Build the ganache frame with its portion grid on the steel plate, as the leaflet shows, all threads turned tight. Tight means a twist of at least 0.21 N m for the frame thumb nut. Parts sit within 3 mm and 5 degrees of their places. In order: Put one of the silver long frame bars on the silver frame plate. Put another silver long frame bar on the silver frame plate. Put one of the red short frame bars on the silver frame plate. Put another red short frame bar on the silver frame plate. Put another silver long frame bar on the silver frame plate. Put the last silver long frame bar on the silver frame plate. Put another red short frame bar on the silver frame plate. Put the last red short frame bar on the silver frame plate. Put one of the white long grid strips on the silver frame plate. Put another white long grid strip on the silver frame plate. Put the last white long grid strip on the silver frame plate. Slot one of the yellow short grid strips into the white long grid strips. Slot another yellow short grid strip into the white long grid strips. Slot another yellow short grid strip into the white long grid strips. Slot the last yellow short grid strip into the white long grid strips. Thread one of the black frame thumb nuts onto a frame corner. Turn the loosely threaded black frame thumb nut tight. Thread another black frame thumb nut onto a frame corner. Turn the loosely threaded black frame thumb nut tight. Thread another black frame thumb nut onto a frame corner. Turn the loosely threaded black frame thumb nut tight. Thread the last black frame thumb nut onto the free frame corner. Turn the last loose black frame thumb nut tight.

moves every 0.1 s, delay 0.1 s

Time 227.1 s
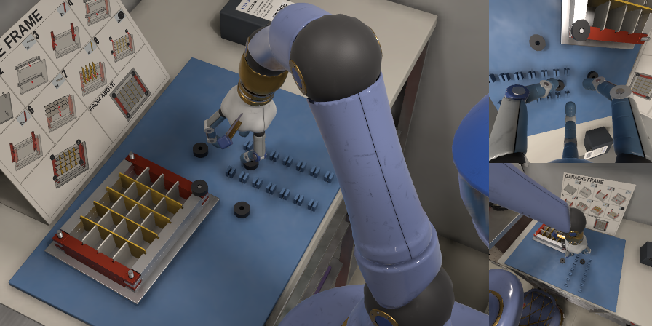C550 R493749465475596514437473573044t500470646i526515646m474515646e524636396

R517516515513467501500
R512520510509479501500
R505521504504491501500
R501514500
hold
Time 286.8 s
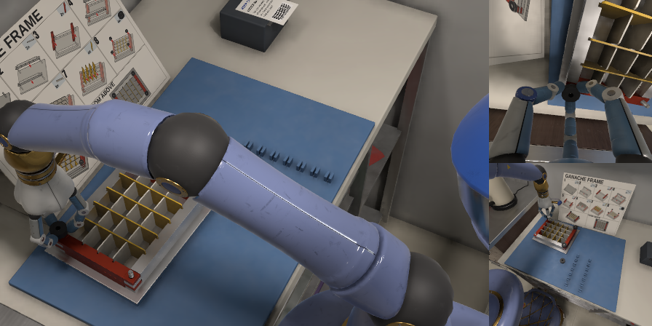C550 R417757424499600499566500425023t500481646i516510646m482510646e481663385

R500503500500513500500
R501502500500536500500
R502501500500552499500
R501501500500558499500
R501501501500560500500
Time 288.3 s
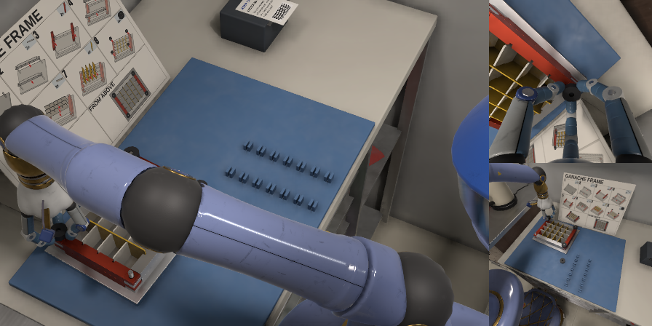C550 R417758424499600500413499550023t500481646i518509647m483511646e473672370

R499499502500559500500
R500499502500559500500
R500499502501559500500t500509497i487498495m508494496e495511490
R500499502501559500500
R500499502500559500500
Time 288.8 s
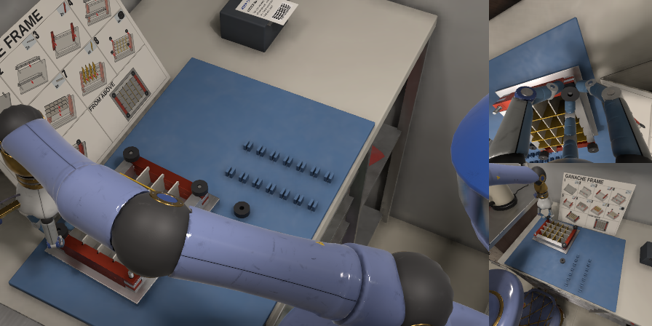C550 R416758424499600500493500600023t500480647i517508646m482509646e471676366

R500499502500559501500e496510493
R500500502501559500500
R500500502501559500500
R501500502500559500500
R501499502500559500500t500504498i495499498m506497498e497510495
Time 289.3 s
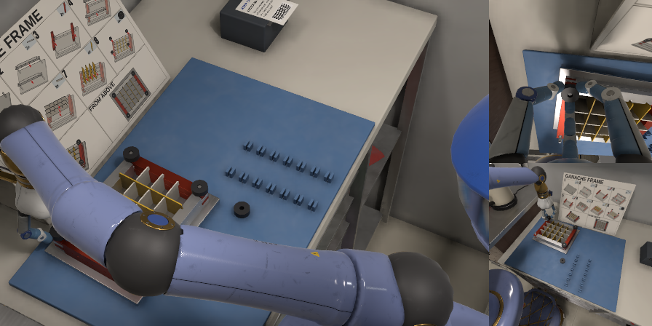C550 R416758424499600500590501544023t500480647i515509646m481510646e469682363

R501499501500559500500t500499500i501500500m501500500
R500500501500546500500m499500500
R500500501500523500500t500498500i502501500m499500499
Rt500497500i502502500m498499499
Rt500496500i503502500m498500499
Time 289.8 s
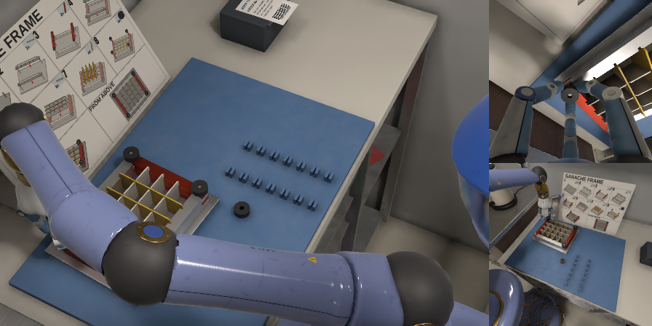C550 R416758424500600500598500481027t500479647i517509646m479512647e468685362

Rt500495500i505503500m496502500
Rt500496500i505503500m496503500
Rm498502500
R500499499500487500500m501500500
R500499497500464500500e501497498
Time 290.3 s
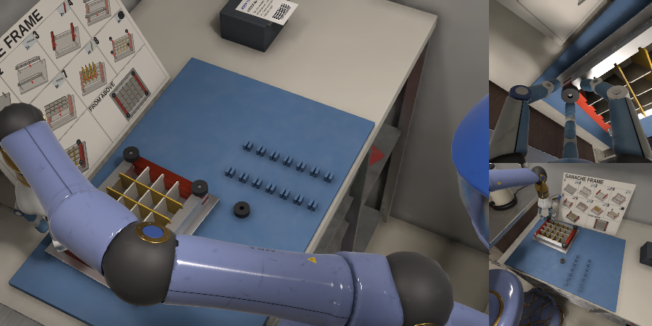C550 R416758424500600500599500489039t500473647i523513646m475514646e468685362

R501499497500447500500
R500499498500441500500
R500499500500441500500e504490504
R501499500500441500500
R501499500500441500500
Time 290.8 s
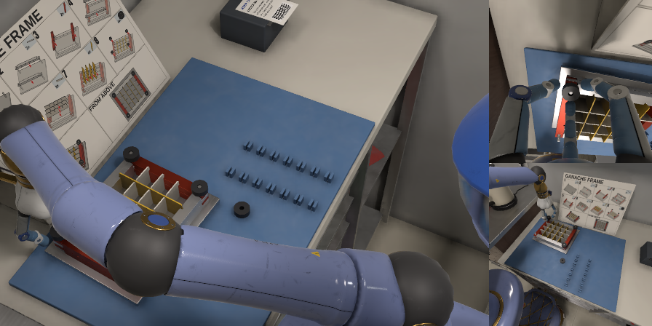C550 R416758423499600500561500579038t500473647i523513646m476513646e469680363

R501499500500441500500e503491505
R500500500500442500500
R500500500500441500500
R500499501500441500500
R501500500500441500500e504492507
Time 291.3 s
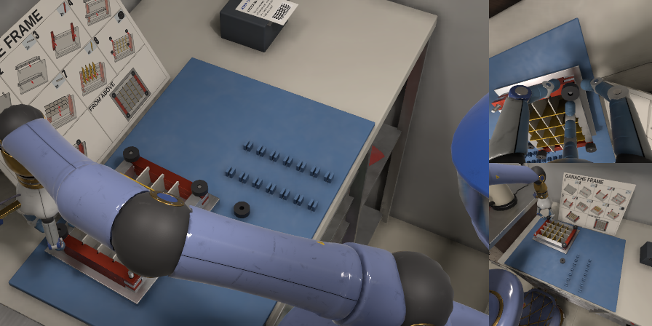C550 R416757424499600500459499591038t500473647i523513646m476513646e472674367

R501500500500441500500
R501500500500441500500
R500499501500441500500
R500500500500441500500e504494509
R500500500500442500500
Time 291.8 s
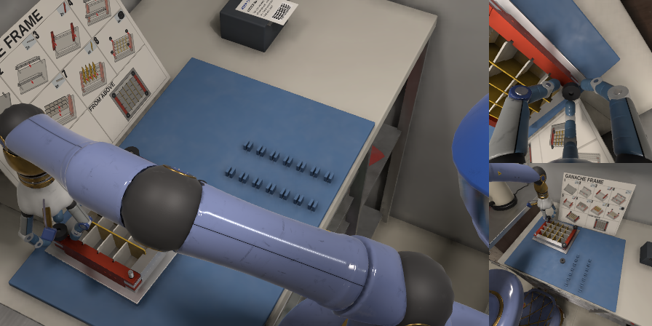C550 R417757424499600500401499517038t500473647i523513646m476513646e474670371

R500500500500441500500
R500499501500441500500
R500500500500442500500e505494509
R501500499500442500500
R501500499500441500500
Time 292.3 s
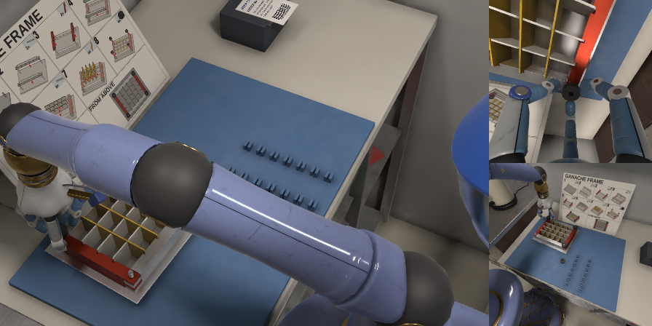C550 R417758424499600499448499415038t500473647i523513646m476513646e477666378

R500500500500441500500
R500500500500441500500e505496510
R500500500500442500500t500506500i495497500m504498500
R499500499500442500500t500511500i490495500m509495500
R499500499500454501500t500503499i497498499m503499499
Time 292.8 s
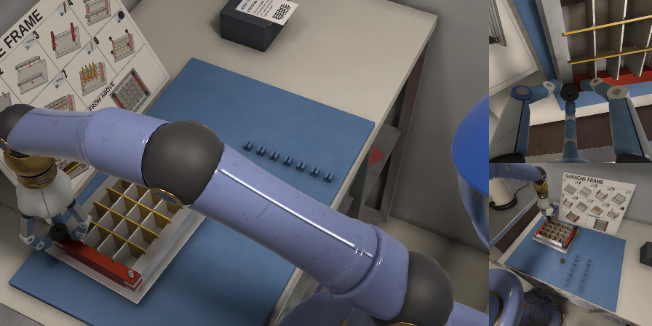C550 R417758424500600500551500414029t500478647i520511647m479512646e480664384

R500499500500478501500t500505498i493496497m507496498
R500499499500494500500t500508496i491494495m509495496
Rm509495496
Ri490494495
R500500500500513500500t500507497i492495496m506496497
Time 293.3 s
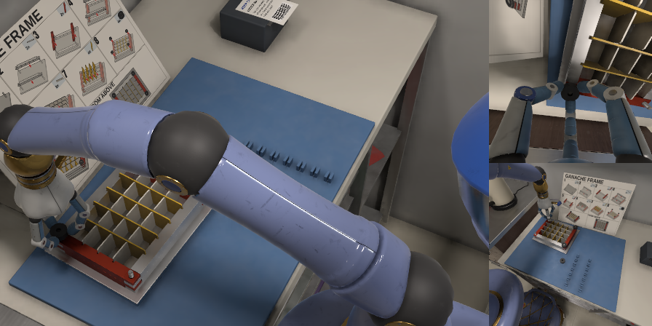C550 R417758424500600500567500426024t500479646i518510646m483510645e481664386

R501499500500536500500t500506498i493495497m505497498e496503490
R501499500500553500500i494496498m504496498
R501499501500558500500m505496498
R501500501500559500500t500507497i492496497m506495497
R501500501500559500500t500508497i491495496m508494496e493505486
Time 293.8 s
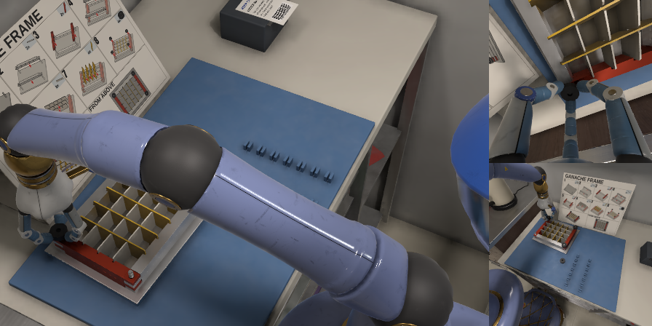C550 R417758424499600499486499401024t500480646i518510646m483511646e479665381

R501500500500559500500i490495495
R500499500500559499500m509493495
R501499501500559499500
R501499501500559500500e494508488
R501499500500559500500
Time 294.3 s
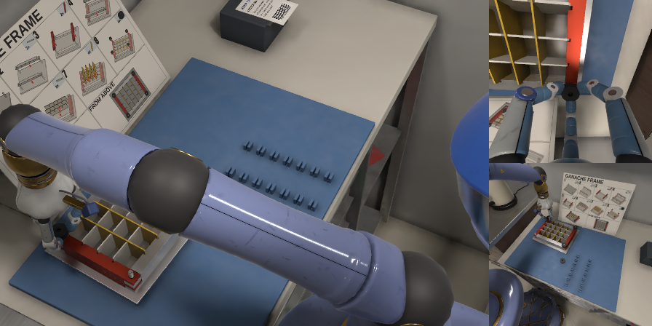C550 R417758424499600499406499466024t500481646i517510646m483511646e475669374

R500499500500559500500
R500499501500559500500m508492495
R501499501500559500500e494509489
R500499500500559500500
R500498500500558500500
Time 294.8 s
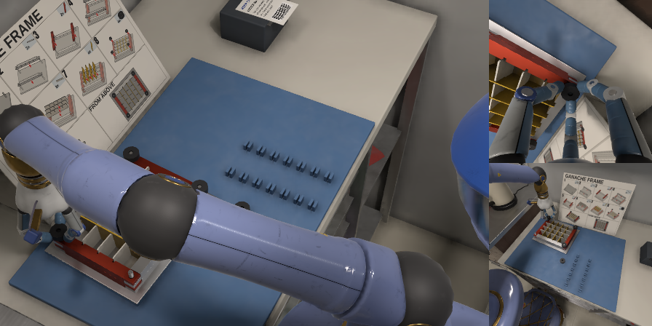C550 R416758424499600500426499567024t500480646i518510646m483511645e472673369

R500498500500559500500
R500499500500559500500e495512490
R500499500501558500500
R500499499501559500500
R500499500500559500500
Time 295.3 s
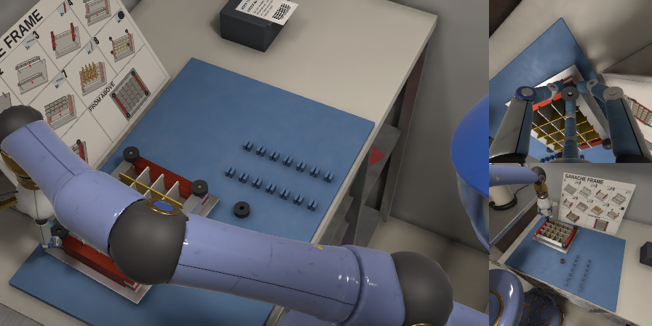C550 R416758424499600500525500597024t500480646i517510646m483510645e470679364

R500499499500559500500e496510494
R500499499500559500500
R500499499500558501500i491495496m508491495
R500499500500559501500t500503499i495498498m504495498e497510494
R500499500500559500500t500499500i500499500m500499500
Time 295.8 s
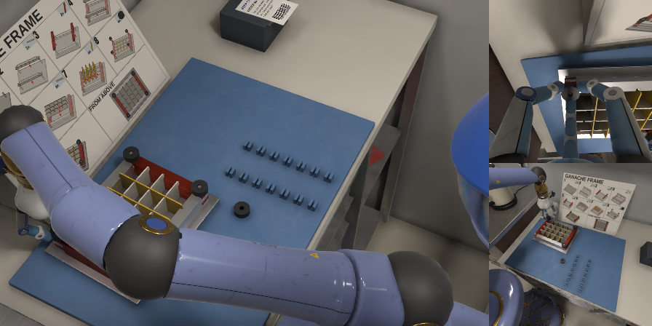C550 R416758424499600500597501524024t500480646i517510646m483510645e468683362

R500499500500546500500t500499500i501500500m499501500
R500499500500523500500t500498500i501500500m498500500
Rt500498500i501501500m498500500
Rt500497500i502502500m498501500
Rt500496500i503502499m497501500
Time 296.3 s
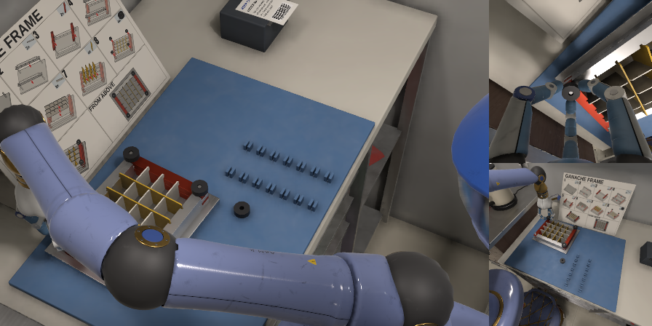C550 R416758423500600500598500482030t500477647i520511647m480512646e468685361

R500500500500491500500
R500500500500469500500t500497500i502501500e501497501
R500500500500450500500
R501500500500442500500i501501501m499501501
R500499500500441500500e503492503
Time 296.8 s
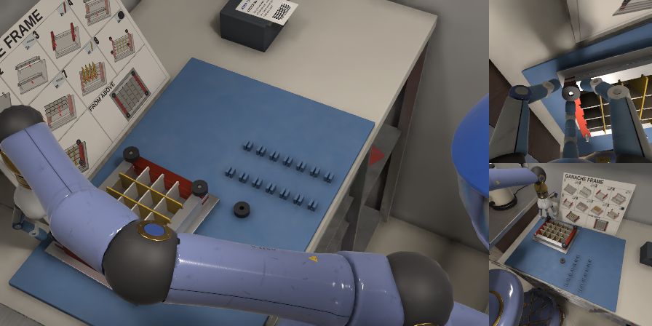C550 R416758423499600500590501543037t500473647i523513646m478513646e468682363

R500499500500441500500
R500499500500441500500
R501499500500441500500
R501499500500441500500e504491505
R501500500500441500500
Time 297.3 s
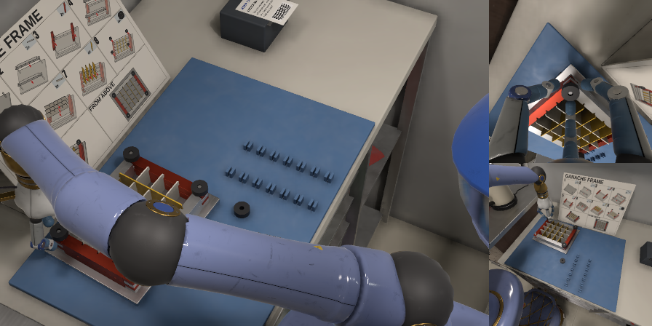C550 R416758423499600500515500599038t500473647i523514647m477514647e470678365

R500500501500442500500
R500499500500442500500e504491507
R500499500500441500500
R501500500500441500500
R501500501500442500500
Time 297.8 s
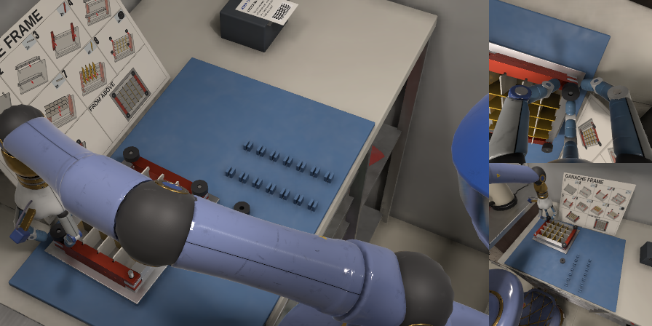C550 R417758424499600500420499560038t500473647i523514647m477514647e472673368

R501500500500441500500e505493509
R500500500500441500500
R500500500500441500500
R500499500500441500500e505493510
R500500500500442500500
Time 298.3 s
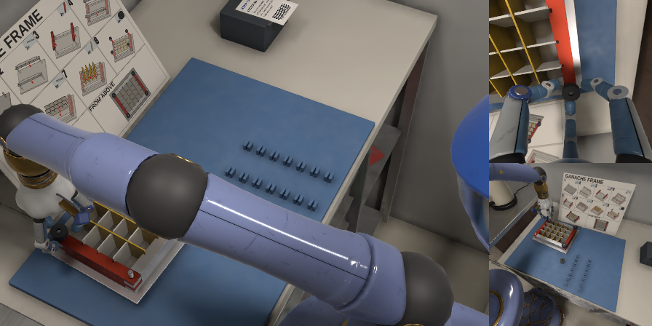C550 R417758424499600499415499447038t500473647i523514647m477514647e476668375

R500500500500442500500
R500500500500442500500
R500500500500442500500e504496509
R500499499500441500500
R500500499500442500500t500505500i496498500m504497500
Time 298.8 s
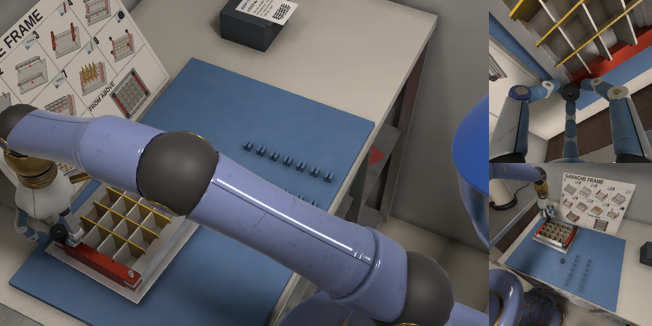C550 R417758424500600499505499400038t500473647i523514647m477514647e479665381

R500500500500441500500t500510500i491495500m505497500
R500500500500450500500t500510500i491495500m505497500
R500499499500472501500t500505500i495497500m505497500e502498503
Rt500499499i500499499m505497499
Rt500505497i495496497m505497497
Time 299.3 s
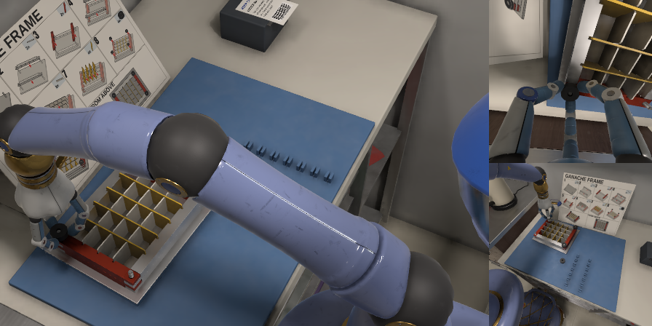C550 R417758424499600500567500426025t500479648i518511648m482510648e481664385

Rt500510496i490494495m508496496
R500500500500509500500m506497497
R500499500500531500500t500509497m506496497
R501499501500550500500
R501499501500558500500i489493495m507494496
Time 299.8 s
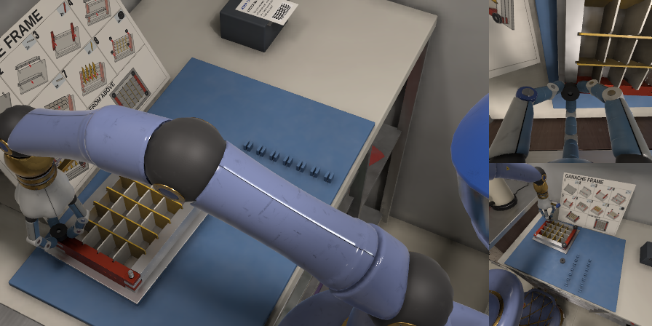C550 R417758424499600500533500405024t500480647i517510647m483511647e480664383

R501499501500559500500t500510496e493505487
R501499500500559500500i488491494m510493495
R501499500500559500500t500510496
R501499500500559500500
R501499500500558500500i489491494m510492495e493508488
